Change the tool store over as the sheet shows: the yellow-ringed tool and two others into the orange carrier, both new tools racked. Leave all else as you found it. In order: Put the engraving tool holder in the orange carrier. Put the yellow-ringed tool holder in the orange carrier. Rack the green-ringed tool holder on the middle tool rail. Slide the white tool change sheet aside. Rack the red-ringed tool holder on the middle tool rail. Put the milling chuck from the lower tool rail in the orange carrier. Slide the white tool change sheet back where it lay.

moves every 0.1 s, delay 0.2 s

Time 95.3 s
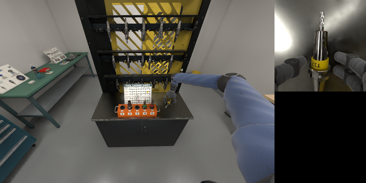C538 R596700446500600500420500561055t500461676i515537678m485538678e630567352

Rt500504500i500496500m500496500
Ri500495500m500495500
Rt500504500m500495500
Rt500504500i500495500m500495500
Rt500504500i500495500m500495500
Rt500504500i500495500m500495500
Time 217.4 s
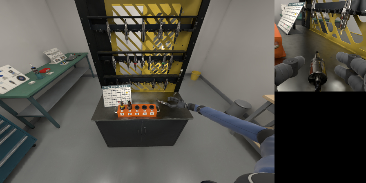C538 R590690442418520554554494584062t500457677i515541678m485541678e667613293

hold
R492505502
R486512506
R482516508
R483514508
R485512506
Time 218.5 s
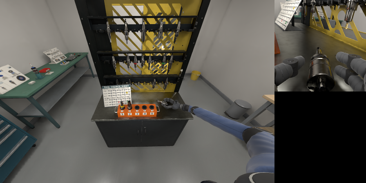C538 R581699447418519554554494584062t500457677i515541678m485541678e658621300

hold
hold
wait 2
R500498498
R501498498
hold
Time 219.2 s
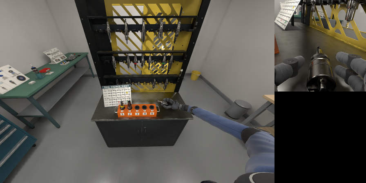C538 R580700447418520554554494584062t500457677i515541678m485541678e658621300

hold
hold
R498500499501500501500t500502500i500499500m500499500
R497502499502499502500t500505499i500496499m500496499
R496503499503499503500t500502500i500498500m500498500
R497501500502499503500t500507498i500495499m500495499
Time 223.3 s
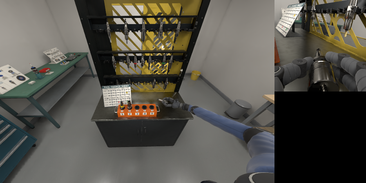C538 R579693447417514554554494584025t500476675i515520676m485528678e659620299

R499489499500497499500
R498482499500494499500
R496478501499490498500
R494480501497485497500
R492478502497483496500i500490497
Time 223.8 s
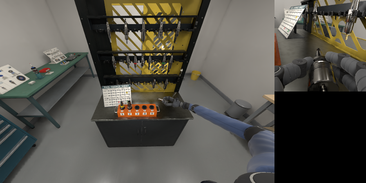C538 R579689447415514551550494586025t500476675i515519676m485528678e660618300

R490479501496484495500
R489479500496484493500e480473542
R487479498497484492500e477473544
R482481497497485491500e475469544
R479482496497486489500e475465545
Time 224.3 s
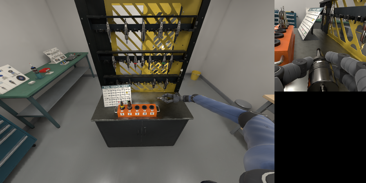C538 R575681447406523525525496597025t500476675i515519676m485529678e655605317

R476482495497486487500
R475483493498487486500
R472482492498488485500
R469484489499489484500
R466484488500490484500
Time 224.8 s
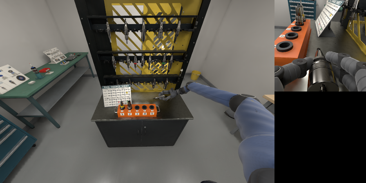C538 R565674445409541501500499600025t500476675i515520676m485529678e646588334

R465485487501491484500
R462484485502491483500
R461483484502492483500e480473521
R458481483503492483500i500491497m500477491e478473521
R457481482504493483500e478474519
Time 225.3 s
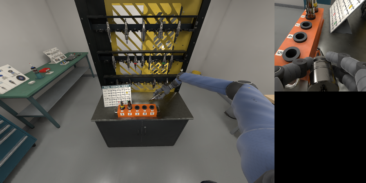C538 R548669439425565487484500599025t500476675i515520676m485529678e640573344

R456480481505494484500e478475519
R456480480505494484500
R457479480506494484500
R456479479507495484500
R459481479507497484500e468476519
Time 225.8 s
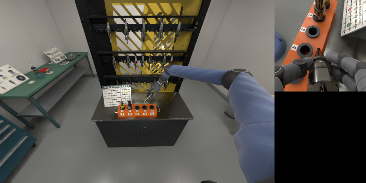C538 R527661430449585485472500596025t500476675i515520676m485529678e631559352

R462482479507498484500
R467485482507500484500e459469519
R471489484507501484500e458471518
R475493485507502484500e456479517
R480499486507504484500e452481516
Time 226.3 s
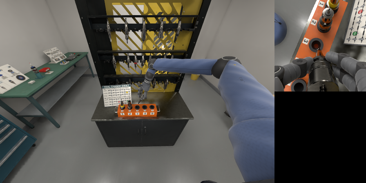C538 R508654420475597495467496594025t500476675i515520676m485529678e615546361

R484500489506505484500e449472514
R487502491506505484500e444468512
R490505492506506484500e442473510
R492505493506506485500e443485509
R495503495504504490500e461496506
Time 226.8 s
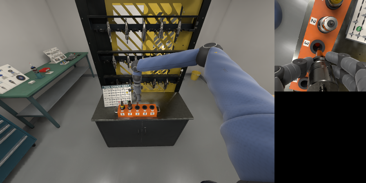C538 R499655414504600508472494596025t500476675i515520676m485528678e589532369

R497499497502502496500e485499502
hold
hold
R498501499500500499500
R496507499
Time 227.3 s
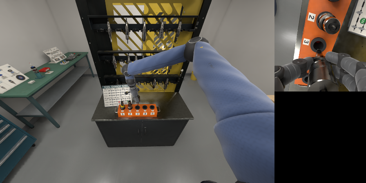C538 R498658413518597513477491597025t500476675i515520676m485528678e575527371

R497512498i500492498
R498514498
R499516498
R499516498e493514503
R499515499e495511502
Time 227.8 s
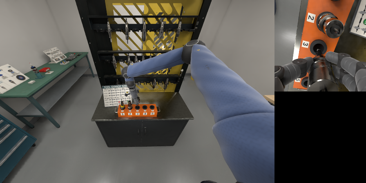C538 R497664413519597513477492597025t500476675i515520677m485528678e573531372

R499514499e495513502
R500513498e495514502
R499509498e497509501
R499504498e497506501
Re498504501
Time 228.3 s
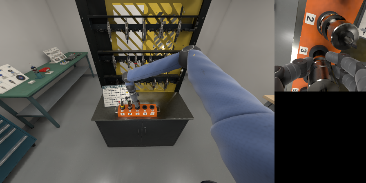C538 R497674413519597513477492597025t500476675i515520677m485528678e571538373

hold
hold
hold
hold
R499497499
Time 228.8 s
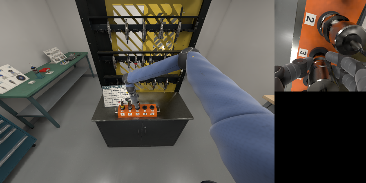C538 R497677413519597513477492597025t500476675i515520677m485528678e571540373

R499498499
R499500499
R499500499
R499501498
R499500498
R499500499i500492498m500476491
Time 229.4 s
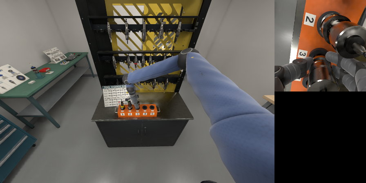C538 R497678413519597513477492597025t500476675i515520677m485528678e571541373

R499500499
R500501498
R500501498
R499496499
hold
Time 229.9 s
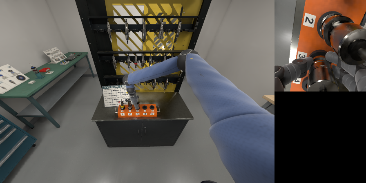C538 R497680413519597513477492597025t500476675i515520677m485528678e571542374

hold
hold
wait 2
R500499499t500512496i500496499m500485495
Rt500502499i500499500m500497499
Rt500499500i500501500m500501500
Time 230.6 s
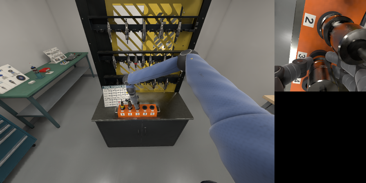C538 R497680413519597513477492597025t500476675i515520677m485528678e571542374

Rt500498500i500503501m500502500
R500498498t500498499i500505500m500502499
Rt500495500i500511501m500504500
Rt500488500i500519501m500511499
Rt500486500
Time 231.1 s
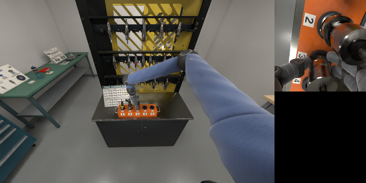C538 R497680413519597513477491597035t500471676i515523677m485533678e571542374

Rt500491500i500510501m500505500
Rt500498500i500503500m500499500
Rm500497500
hold
hold
R499484499t500499500i500501500m500500501
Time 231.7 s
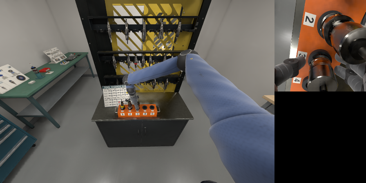C538 R497680413519597513477492597058t500459676i515539678m485540678e570542374

R499470499m500501500
R499461499e505476497
R500459498e501474497
R499456500e496462495
R500457504499501501500e500461493
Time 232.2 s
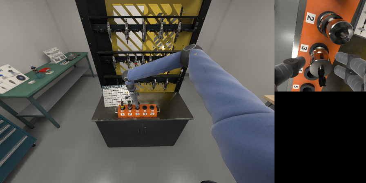C538 R497668413519597513477491597059t500459676i515540678m485540678e572536373

R504463517496503507500m500499500e517478493
R510471532493506512500
R512478541491507515500
R511483542491506516500
R508488541492506517500
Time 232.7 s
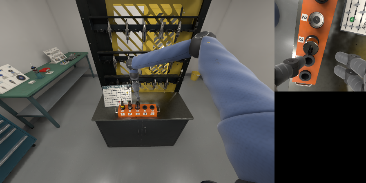C538 R500649423508599506483495598059t500458676i515540678m485540678e580521370

R506494538493506517500t500504500i500496500m500496500
R503504535494506517500m500495500
R501513532495506518500t500504500i500496500
R500523526496506518500t500504500i500496500m500495500
R500529521496507518500t500501500i500500501m500499500
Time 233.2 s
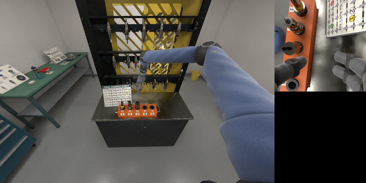C538 R502647443478597492494507600053t500461676i515537678m485537678e590532369

R500531515496507518500t500505499i500496499m500496499
R500529511497507518500t500502500i500497500m500499500
R501526508497507518500t500504499i500496499m500496499
R501523506496507518500t500500501i500499501m500500501
R501520504495506518500t500504500i500498500m500497500
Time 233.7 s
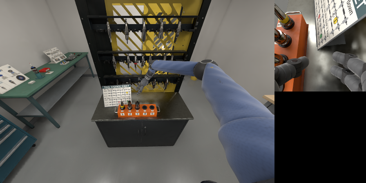C538 R502662453448584488502515599044t500466676i515533677m485533678e598554368

R501518504495506519500t500499501i500500501m500501501e508541491
R501514504495507518500e507540491
R502512503494507518500i500501500
R502510502494506518500m500501500
R501509502494506518500
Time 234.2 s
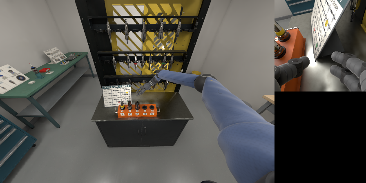C538 R502671457423562488507526596043t500467677i515532678m485532678e604575364

R499507502493506518500
R498506502493506518500
R496505501494505519500
R495505501494505518500
R493504500494505518500
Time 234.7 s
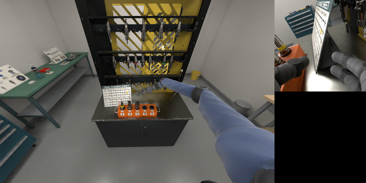C538 R502674459406534491505540592044t500466677i515533678m485533678e604594359

R491504499494505518500
R486504498495504515500
R480503497496503512500
R474500497
R473500497499501503500
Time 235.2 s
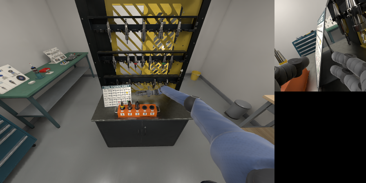C538 R498676461400505496499550587044t500466677i515533678m485533678e595612355

R482497498
R493499497500500500500
hold
hold
hold
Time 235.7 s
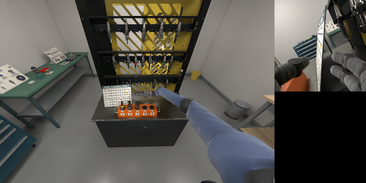C538 R490676460400500497497551586044t500466677i515533678m485533678e589616355

hold
R498498497
R498498497
hold
R499499498
